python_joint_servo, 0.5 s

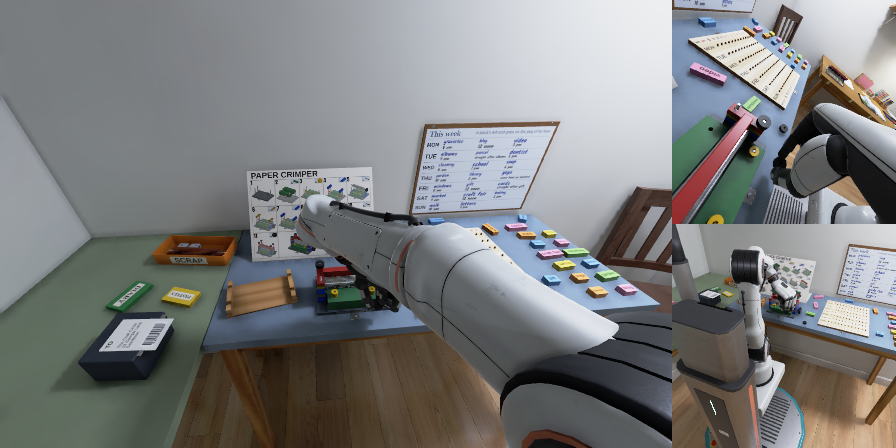R joints -19 -8 118 -66 103 86, 447 -5 69, 0 0 -100, -3 -100 0, 6, tips 22 48 176, 22 87 178, 9 62 93, -14 58 82, -30 58 75. Torso joints 290. Base. Camera 29 147 577, 84 -9 -54, -11 -99 0
arm.servo_j([-0.333, -0.134, 2.059, -1.159, 1.800, 1.506])
arm.gripper.move(0.006)
arm.move_thumb(0.022, 0.048, 0.176)
arm.move_index(0.022, 0.087, 0.178)
arm.move_middle(0.009, 0.062, 0.093)
arm.move_ring(-0.014, 0.058, 0.082)
arm.move_little(-0.030, 0.058, 0.075)
torso.move(0.290)
base.move(0.000, 0.000, 0.000)

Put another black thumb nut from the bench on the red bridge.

arm.servo_j([-0.385, 0.021, 1.717, -1.318, 2.255, 1.393])
arm.gripper.move(0.000)
arm.move_thumb(0.022, 0.059, 0.173)
arm.move_index(0.024, 0.075, 0.174)
arm.move_middle(0.010, 0.064, 0.089)
arm.move_ring(-0.015, 0.060, 0.080)
arm.move_little(-0.031, 0.060, 0.072)
